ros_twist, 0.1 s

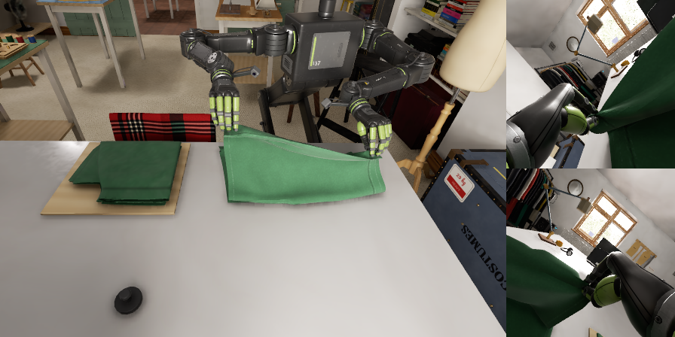R 525 -500 210, 63 -8 -78, 77 -9 63, 0, tips 18 34 123, 21 49 125, 4 45 124, -12 47 122, -27 49 109. L 611 -96 116, 63 -1 -78, -78 3 -63, 1, tips 16 -36 125, 22 -52 126, 5 -53 127, -13 -47 122, -28 -49 109. Base. Camera 1149 -636 618, -72 23 -66, 27 96 3

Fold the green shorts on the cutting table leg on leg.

right_twist: {linear: {x: -0.069, y: 0.003, z: -0.069}, angular: {x: 0.00, y: 0.00, z: 0.00}}
right_gripper: {position: 0.000}
right_thumb: {thumb_x: 0.000, thumb_y: 0.000, thumb_z: 0.000}
right_index: {index_x: 0.000, index_y: 0.000, index_z: 0.000}
right_middle: {middle_x: 0.000, middle_y: 0.000, middle_z: 0.000}
right_ring: {ring_x: 0.000, ring_y: 0.000, ring_z: 0.000}
right_little: {little_x: 0.000, little_y: 0.000, little_z: 0.000}
left_twist: {linear: {x: -0.035, y: -0.001, z: -0.025}, angular: {x: 0.00, y: 0.00, z: 0.00}}
left_gripper: {position: 0.000}
left_thumb: {thumb_x: 0.000, thumb_y: 0.000, thumb_z: 0.000}
left_index: {index_x: 0.000, index_y: 0.000, index_z: 0.000}
left_middle: {middle_x: 0.000, middle_y: 0.000, middle_z: 0.000}
left_ring: {ring_x: 0.000, ring_y: 0.000, ring_z: 0.000}
left_little: {little_x: 0.000, little_y: 0.000, little_z: 0.000}
cmd_vel: {linear: {x: 0.000, y: 0.000}, angular: {z: 0.00}}
